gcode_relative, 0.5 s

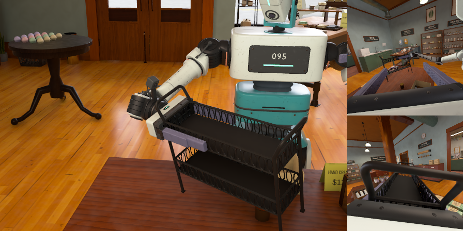R 692 -195 283, 59 81 1, 78 -56 -29, 100. L 375 196 377, 48 -88 -7, -88 -48 1, 128. Camera 1506 -182 635, -92 -13 -36, -13 99 0

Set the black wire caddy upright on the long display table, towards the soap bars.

T1 G91 G1 X43.8 Y-7.1 Z-33.6 A-9.7 B-11.4 C-3.1 S89.9
